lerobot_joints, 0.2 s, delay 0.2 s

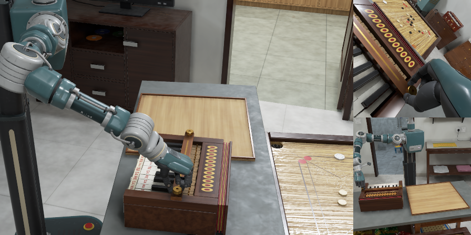R joints 32 103 -60 91 123 -28 -32, 417 -560 147, 1 -1 -100, 100 9 1, 6, tips 16 31 124, 18 61 125, 6 45 69, -10 42 62, -22 41 56. Torso joints 729. Base. Camera 257 -1617 960, 13 86 -49, 99 -13 2
{"j1.pos": 31.8, "j2.pos": 103.5, "j3.pos": -60.2, "j4.pos": 91.2, "j5.pos": 122.8, "j6.pos": -27.7, "j7.pos": -32.4, "grip.pos": 7, "thumb_x.pos": 15.6, "thumb_y.pos": 31.2, "thumb_z.pos": 124.2, "index_x.pos": 18.0, "index_y.pos": 60.6, "index_z.pos": 125.3, "middle_x.pos": 6.4, "middle_y.pos": 44.8, "middle_z.pos": 68.9, "ring_x.pos": -9.9, "ring_y.pos": 42.3, "ring_z.pos": 61.8, "little_x.pos": -22.1, "little_y.pos": 41.0, "little_z.pos": 55.7, "t1.pos": 728.6, "forward.pos": 0.0, "left.pos": 0.0, "turn_left.pos": 0.0}

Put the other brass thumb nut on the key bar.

{"j1.pos": 31.8, "j2.pos": 103.4, "j3.pos": -60.2, "j4.pos": 91.1, "j5.pos": 122.8, "j6.pos": -27.7, "j7.pos": -32.4, "grip.pos": 14, "thumb_x.pos": 17.0, "thumb_y.pos": 26.4, "thumb_z.pos": 123.9, "index_x.pos": 14.8, "index_y.pos": 67.5, "index_z.pos": 125.3, "middle_x.pos": 6.4, "middle_y.pos": 44.7, "middle_z.pos": 68.0, "ring_x.pos": -9.9, "ring_y.pos": 42.3, "ring_z.pos": 61.9, "little_x.pos": -21.9, "little_y.pos": 41.0, "little_z.pos": 55.7, "t1.pos": 728.6, "forward.pos": 0.0, "left.pos": 0.0, "turn_left.pos": 0.0}
